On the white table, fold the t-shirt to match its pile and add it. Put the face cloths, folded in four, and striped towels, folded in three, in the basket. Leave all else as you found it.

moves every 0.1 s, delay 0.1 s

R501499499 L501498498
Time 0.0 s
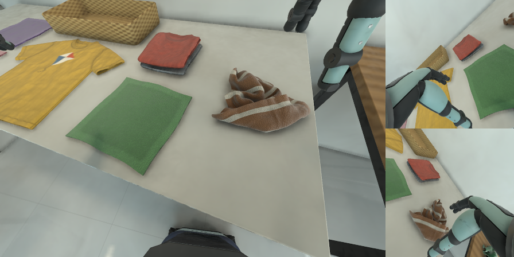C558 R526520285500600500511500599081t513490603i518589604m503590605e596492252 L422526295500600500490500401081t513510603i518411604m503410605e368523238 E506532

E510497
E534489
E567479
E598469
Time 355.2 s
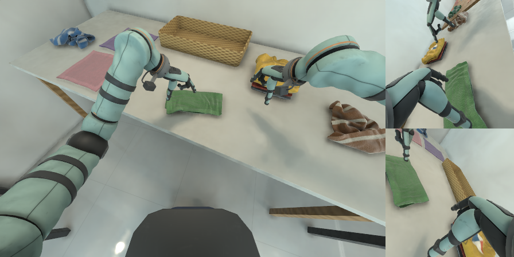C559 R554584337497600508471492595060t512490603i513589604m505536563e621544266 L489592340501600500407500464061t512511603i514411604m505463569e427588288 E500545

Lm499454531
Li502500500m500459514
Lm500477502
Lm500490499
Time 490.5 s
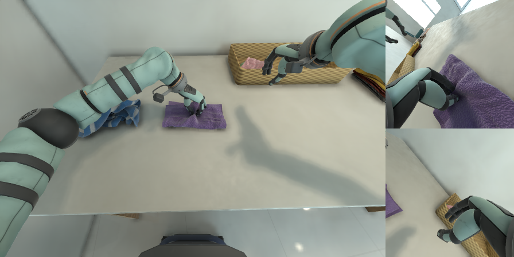C554 R553560339497598519485480597026t513520604i517559605m503559605e617541265 L500596337501600501400501505005t513467603i519451604m503448605e423560293 E500534

Lt502477489
hold
L499497499
L499495500
L499491500
L499484499500500501500m501509496
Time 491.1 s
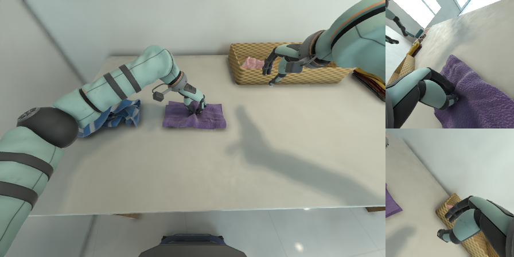C554 R553560338497598519485480597026t513520604i517559605m503559605e617541265 L500594337500600500400500505004t513467603i518451604m503449605e423559292 E500534

L499479498i498515494
L499479498
L499481499t503477489
L499486499
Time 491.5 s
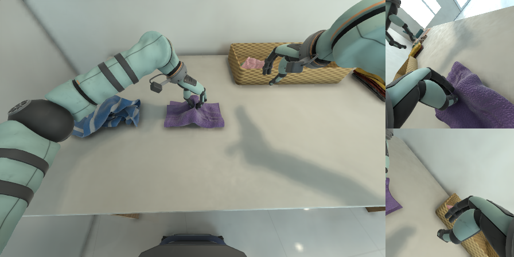C554 R553560338497598519485480597026t513520604i517559605m503559605e617541265 L500587337499600500400499505004t512467603i516451605m503450605e423555293 E500534

L499491499
hold
L499498499
hold
hold
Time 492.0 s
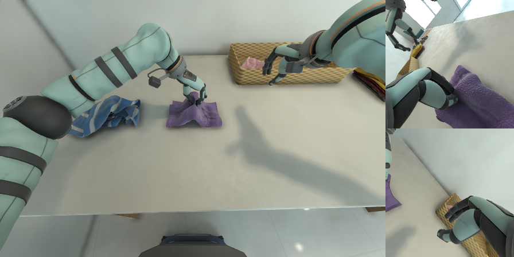C554 R553560338497598519485480597026t513520604i517559605m503559605e617541265 L500584337499600500400499505004t512467603i516451605m503450605e423553293 E500534

L499492498
L499485498
L499478498
L498473498499500499500
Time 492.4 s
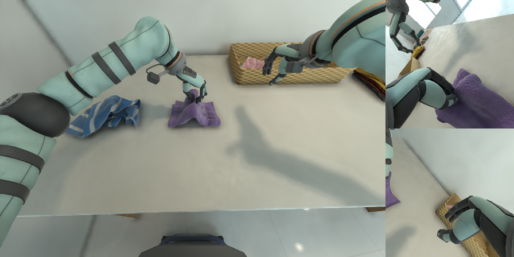C554 R553560338497598519485480597026t513520604i517559605m503559605e617541265 L500579337499600500400499505004t512467603i516451605m503450605e424550294 E500534

L497471498499499499500
L496471499500497499500
L494474499500493498500
L492478499500489497500
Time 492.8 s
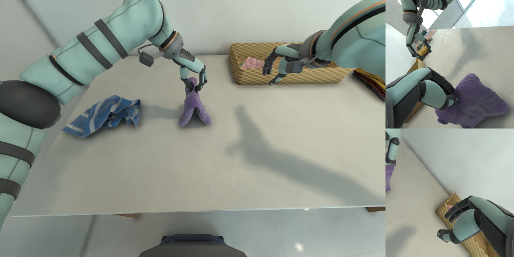C554 R553560338497598519485480597026t513520604i517559605m503559605e617541265 L498567337501600500400501500004t512467603i516451605m503450605e422544293 E500534

L489480499501487497500
L486482499501487497500
L485484499500487497500
L484485499500487497500i501516493
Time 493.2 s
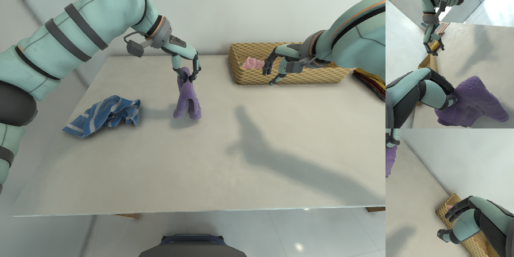C554 R553560338497598519485480597026t513520604i517559605m503559605e617541265 L493560337506600501402506480004t511467603i516451605m503450605e414540291 E500534

L484486499501487498500
L484488499501487498500
L485490499501487497500t504476489
L486492499501488497500
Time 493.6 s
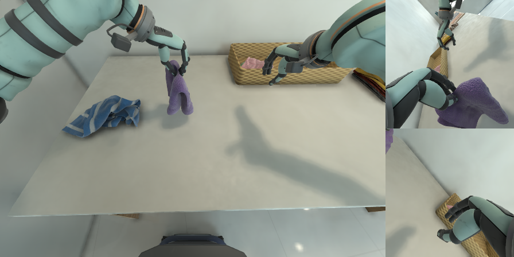C554 R553560338497598519485480597026t513520604i517559605m503559605e617541265 L487555338509600504409510460003t512467603i520452605m503450605e405538287 E500534

L486493499502488497500
L486493499504487498500m501509496
L487493499504487498500
L487493499503488498500
